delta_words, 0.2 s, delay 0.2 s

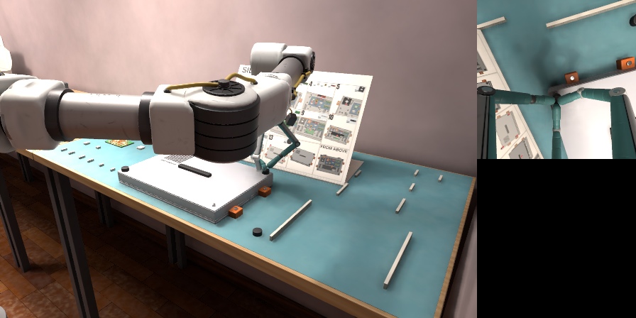R 68 389 814, 0 100 0, -99 0 -14, 6, tips 0 -10 166, 8 5 166, -8 4 166. Base. Camera 418, 0 39 92, 100 1 0

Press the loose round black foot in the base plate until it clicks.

R left 1 down 9 open 3t500499501i502501501m498501501 B500500500
